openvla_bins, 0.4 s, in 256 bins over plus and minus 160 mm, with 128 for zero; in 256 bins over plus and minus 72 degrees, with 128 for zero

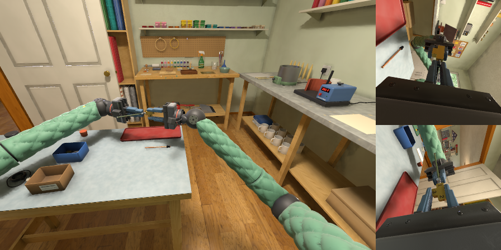R -170 -51 706, -97 -11 22, 0 -88 -47, 30. L -215 -54 702, 97 15 -20, 2 -84 -54, 10. Camera 462, 0 -87 -50

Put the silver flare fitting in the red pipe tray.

132 128 130 127 128 128 2 121 130 127 130 128 129 0
